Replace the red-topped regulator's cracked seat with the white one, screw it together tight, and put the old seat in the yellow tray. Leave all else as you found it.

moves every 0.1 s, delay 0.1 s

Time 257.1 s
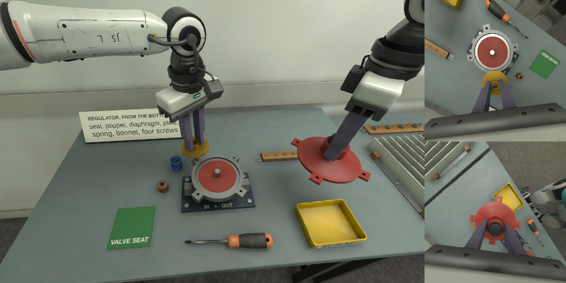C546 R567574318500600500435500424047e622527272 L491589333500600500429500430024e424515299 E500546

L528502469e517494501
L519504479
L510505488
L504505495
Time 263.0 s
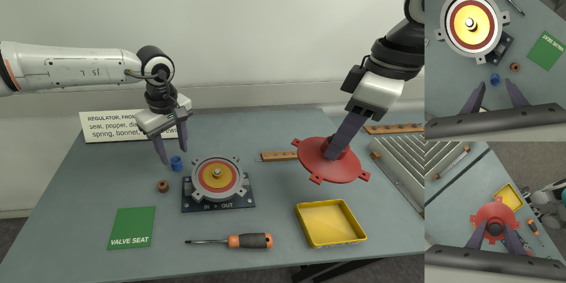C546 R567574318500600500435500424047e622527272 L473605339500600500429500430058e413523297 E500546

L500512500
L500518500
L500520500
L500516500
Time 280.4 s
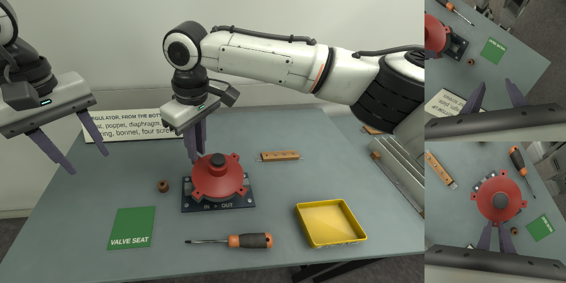C546 R491592330500600500435500424019e561530303 L434579314500600500429500430057e377516266 E500546

R533484511
R547491515e538494496
R555497517e544497493
R558500518e543502491
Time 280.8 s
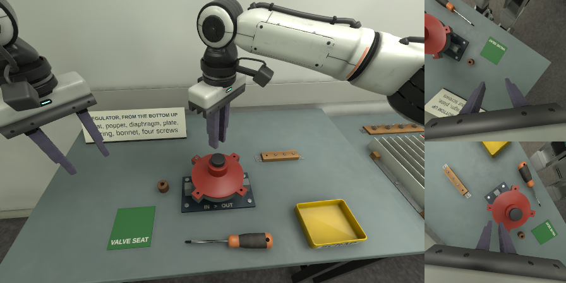C546 R507586335500600500435500424019e572527302 L434579314500600500429500430057e377516266 E500546

R558502519e538503490
R557505519e534503489
R555511518
R553521516
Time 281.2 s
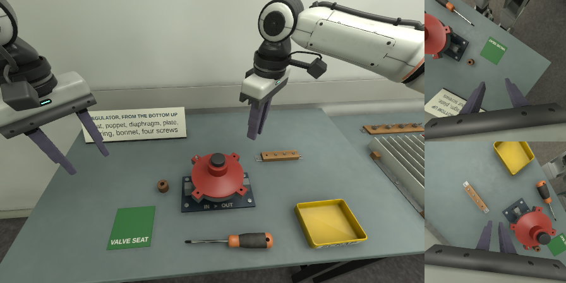C545 R533587344499600500435499424019e589528297 L434579314500600500429500430057e377516266 E500546

R546533514
R536544512
R524547508
R512543504e504516497
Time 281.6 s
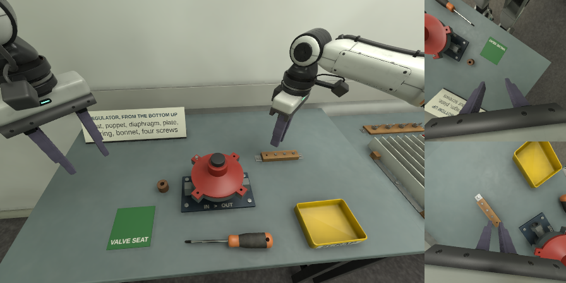C545 R551603349499600499435499424019e600535293 L434579314500600500429500430057e377516266 E500546

R504532502
R501519501
R500510500
R500505499
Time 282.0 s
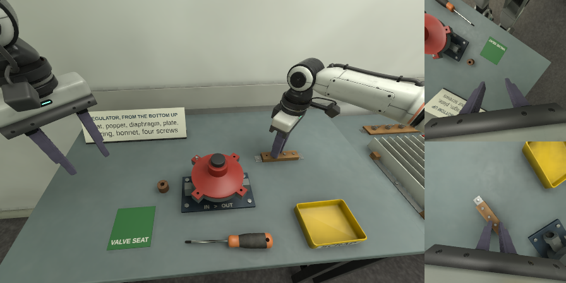C545 R553616350500600500435500424019e600541292 L434579314500600500429500430057e377516266 E500546

R500502500500500500481
hold
R499501500
hold
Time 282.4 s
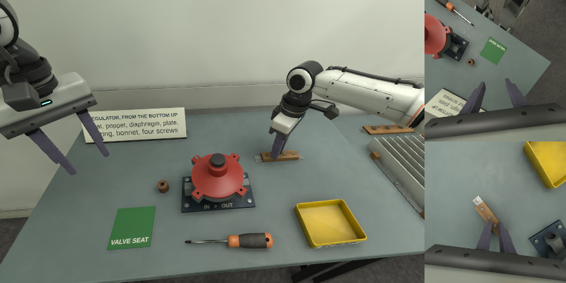C545 R553617350500600500435500424019e600542292 L434579314500600500429500430057e377516266 E500546

hold
hold
hold
hold
R500493500
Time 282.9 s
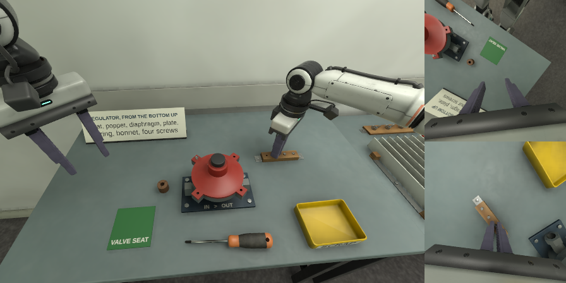C545 R553617350500600500435500424008e600542292 L434579314500600500429500430057e377516266 E500546

R500484500
R499471499
R497462496
R490455488e503478499 Le500501500
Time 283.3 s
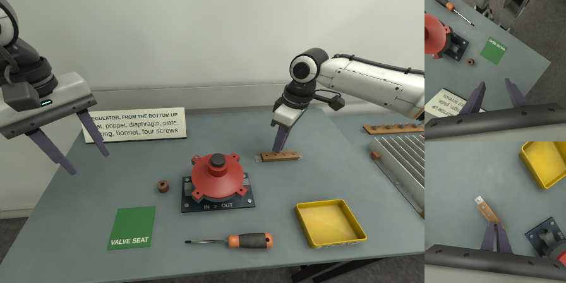C546 R553607349500600500435500424008e601539292 L434579314500600500429500430057e377516266 E500546

R482455478
R474464467
R468476460
R464487456
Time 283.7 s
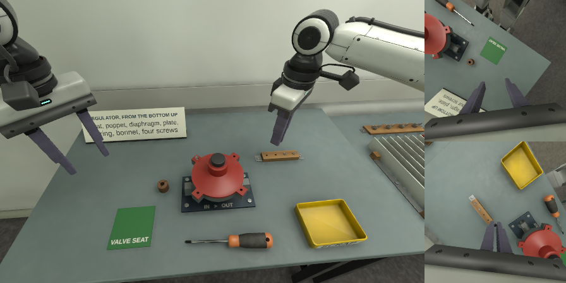C545 R544590338500600501435500424008e602531291 L434579314500600500429500430057e377516266 E500546

R462495454e493496504
R462500452e489495506
R463502454
R468504461
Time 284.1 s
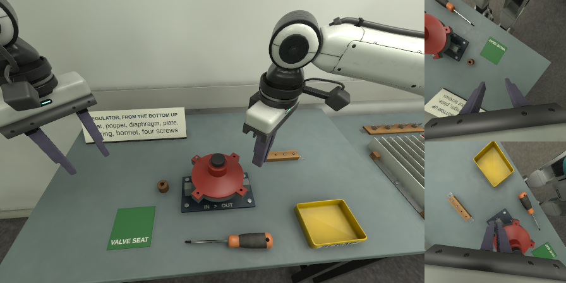C545 R527588318500600501435501424008e599529293 L434579314500600500429500430057e377516266 E500546

R475507470
R485510482
R494511493
R498508498
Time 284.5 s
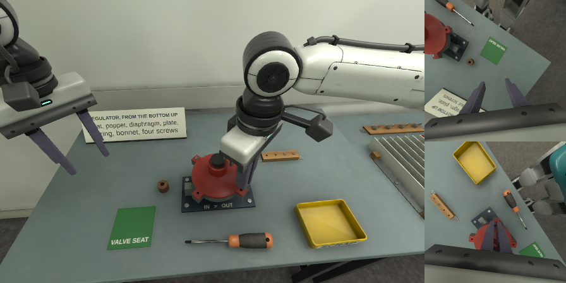C545 R518592307500600500435500424008e592530296 L434579314500600500429500430057e377516266 E500546

R499505500
hold
hold
hold
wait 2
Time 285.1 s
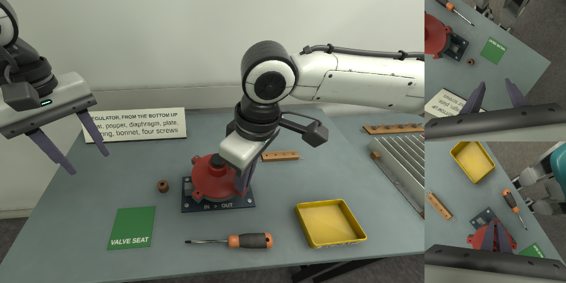C545 R518593307500600500435500424008e592531296 L434579314500600500429500430057e377516266 E500546

R501501500501500500500
hold
R500503500
R500504500
R500504500
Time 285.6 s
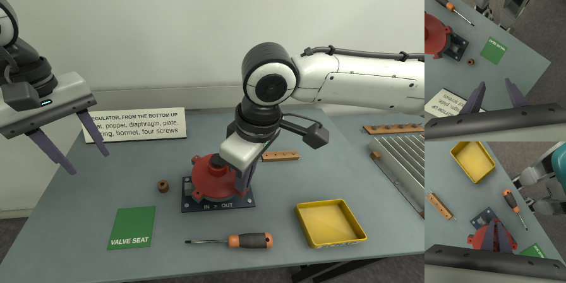C545 R518594307500600501435500424008e592531296 L434579314500600500429500430057e377516266 E500546

R500504500
R500505500
R500505500
hold
